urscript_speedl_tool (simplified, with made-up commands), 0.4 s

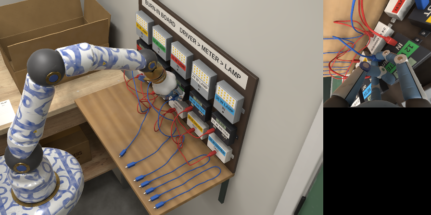R 67 894 1014, 42 86 30, 72 -51 47, 18, tips 0 28 99, 11 -1 142, -11 -1 142. Base. Camera 1053, 1 68 73, 100 -2 0

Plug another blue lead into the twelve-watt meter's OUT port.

speedl(in_tool([0.000, -0.001, -0.001, 0.00, -0.02, -0.02]), a=5)
rq_move(250)
set_thumb([0.000, 0.000, 0.000])
set_index([0.000, 0.000, 0.000])
set_middle([0.000, 0.000, 0.000])
set_base([0.000, 0.000, 0.000])
